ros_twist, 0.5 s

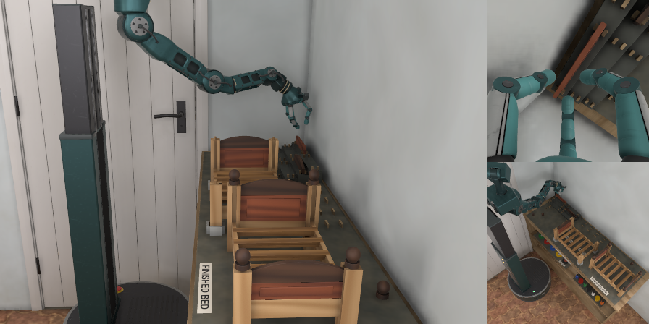R 720 208 168, 31 -1 -95, -95 3 -31, 39, tips 0 -28 153, 24 14 152, -24 14 153. Base. Camera 282 -1634 580, 10 95 -30, 99 -10 2

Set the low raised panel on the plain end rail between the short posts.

twist: {linear: {x: 0.000, y: 0.000, z: -0.087}, angular: {x: 0.00, y: 0.00, z: 0.00}}
gripper: {position: 0.038}
thumb: {thumb_x: 0.000, thumb_y: 0.000, thumb_z: 0.000}
index: {index_x: 0.000, index_y: 0.000, index_z: 0.000}
middle: {middle_x: 0.000, middle_y: 0.000, middle_z: 0.000}
cmd_vel: {linear: {x: 0.000, y: 0.000}, angular: {z: 0.000}}
